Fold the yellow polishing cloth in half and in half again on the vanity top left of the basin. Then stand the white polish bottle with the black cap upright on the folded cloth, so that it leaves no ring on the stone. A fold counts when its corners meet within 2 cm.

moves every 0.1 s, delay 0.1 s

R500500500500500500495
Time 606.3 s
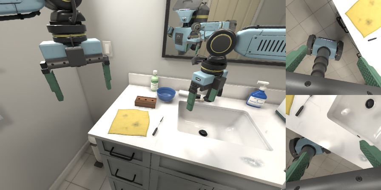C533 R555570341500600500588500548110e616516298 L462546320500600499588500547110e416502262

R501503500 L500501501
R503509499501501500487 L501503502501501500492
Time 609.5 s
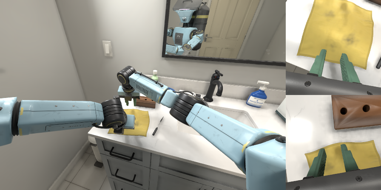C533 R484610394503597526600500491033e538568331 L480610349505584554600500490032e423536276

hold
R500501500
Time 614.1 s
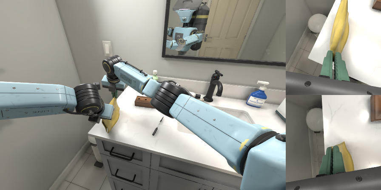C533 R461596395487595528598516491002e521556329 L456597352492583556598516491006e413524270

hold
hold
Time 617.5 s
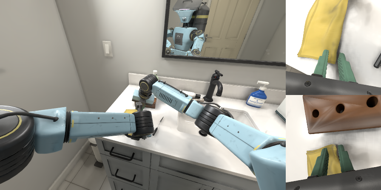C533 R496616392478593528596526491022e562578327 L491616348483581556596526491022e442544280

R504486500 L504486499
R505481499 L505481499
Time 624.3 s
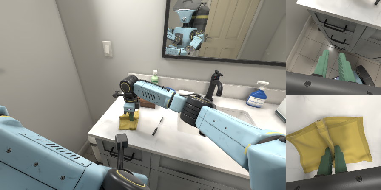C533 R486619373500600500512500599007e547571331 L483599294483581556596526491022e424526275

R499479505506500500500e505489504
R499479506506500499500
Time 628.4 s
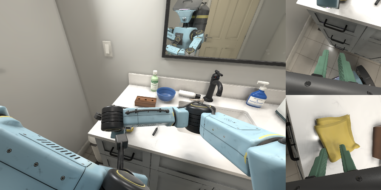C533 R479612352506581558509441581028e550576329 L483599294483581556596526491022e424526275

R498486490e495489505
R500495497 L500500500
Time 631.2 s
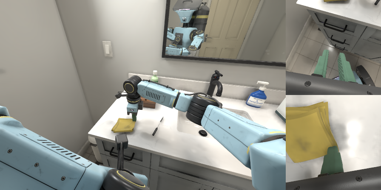C533 R490619371500600500511500599000e553570332 L483600294483581556596526491022e424526275

R502487501
R502479501
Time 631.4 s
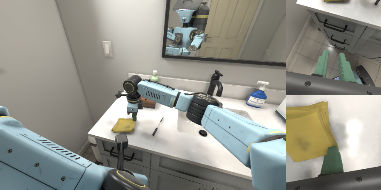C533 R490618371500600500511500599000e553570332 L483600294483581556596526491022e424526275

R502479501
R501484501
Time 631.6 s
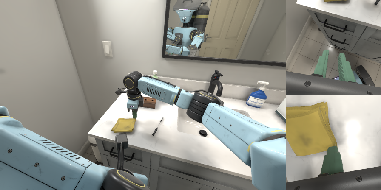C533 R490613371500600500511500599000e553568332 L483600294483581556596526491022e424526275

R500491501
R500497500
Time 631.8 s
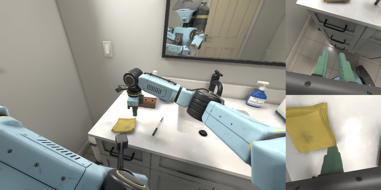C533 R491610372500600500511500599000e553566333 L483600294483581556596526491022e424526275

hold
hold
R505497503502501500510
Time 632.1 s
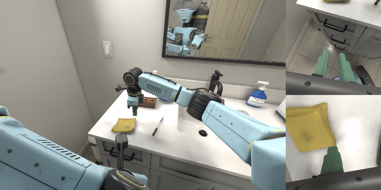C533 R491609372500600500511500599000e553566333 L483600294483581556596526491022e424526275

R511494506504502499513
R519490512506503499500
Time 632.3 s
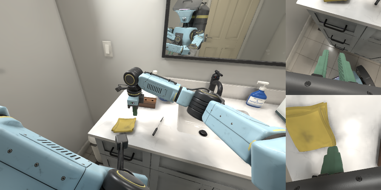C533 R491609372500600501512499599000e554566333 L483600294483581556596526491022e424526275

R527486517509504498508
R535484522511505498500e529489500
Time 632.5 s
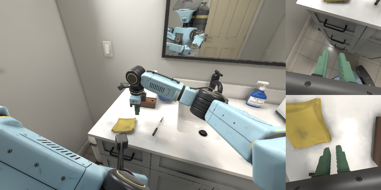C533 R495607374501600505514494599013e558565333 L483600294483581556596526491022e424526275

R542484526512506498507e533487499
R545486527511505498500
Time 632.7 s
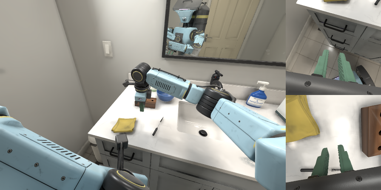C533 R503603379503599514517486597021e564563333 L483600294483581556596526491022e424526275

R546489527511505498507
R546491528511505499500
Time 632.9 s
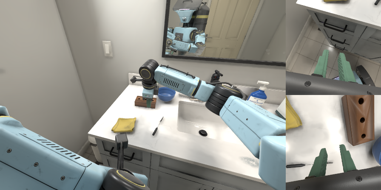C533 R513600385505597522521477595028e571560332 L483599294483581556596526491022e424526275

R546493528511504499507
R546494527510504499500
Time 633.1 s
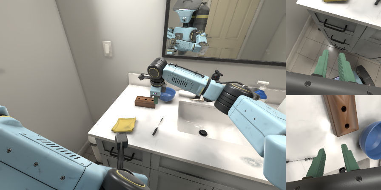C533 R523598391507595530525469592035e578559331 L483599294483581556596526491022e424526275

R546495527510504499506
R547496528510504499500
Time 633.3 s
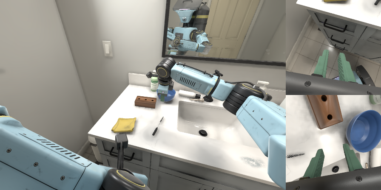C533 R533597397509593537527462589042e584558328 L483599294483581556596526491022e424526275

R547497527510504500503
R547497527509504500500
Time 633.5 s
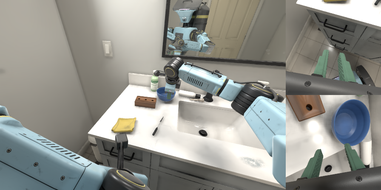C533 R543596403511589543529456585048e589557326 L483599294483581556596526491022e424526275

R547498527507503500500
R545499526505502500500
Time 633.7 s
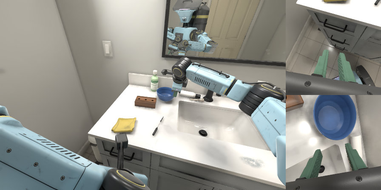C533 R554595409512586549532450581051e594556324 L483599294483581556596526491022e424526275

R543500525503501499500
R536505523502500499500
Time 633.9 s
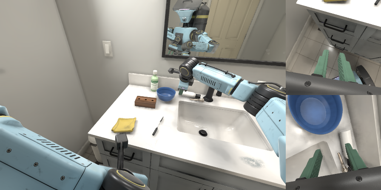C533 R564595414513584552533447578051e596556322 L483599294483581556596526491022e424526275

R528511520501500500500
R518515516
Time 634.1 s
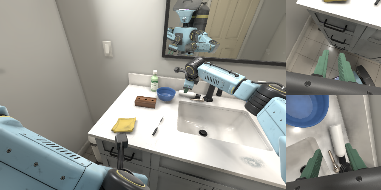C533 R572596420513584553533446577051e596556322 L483599294483581556596526491022e424526275

R510515512
R504513508
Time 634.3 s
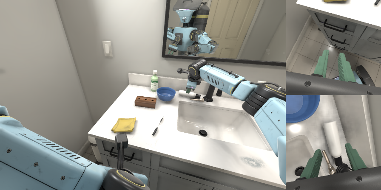C533 R577599423513584553533446577051e594557323 L483599294483581556596526491022e424526275

R502509504e496500503
R500505502
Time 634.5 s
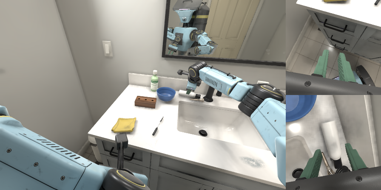C533 R578602425513584553533446577051e592558324 L483599294483581556596526491022e424526275

hold
hold
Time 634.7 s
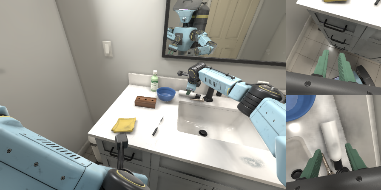C533 R578603426513584553533446577051e592557324 L483599294483581556596526491022e424526275

hold
R501505502
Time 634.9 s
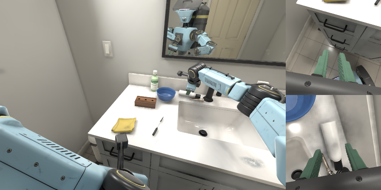C533 R578603426513584553533446577051e592557325 L483599294483581556596526491022e424526275

R503511505
R503517509
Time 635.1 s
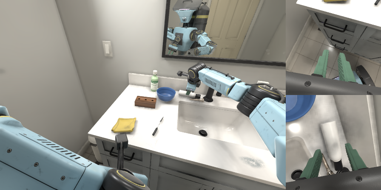C533 R578604426513584553533446577051e591558325 L483599294483581556596526491022e424526275

R504519511
R503519511
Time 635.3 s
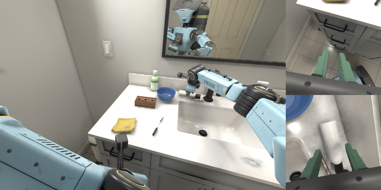C533 R579608428513584553533446577051e589559326 L483599294483581556596526491022e424526275

R502516510
R501512508
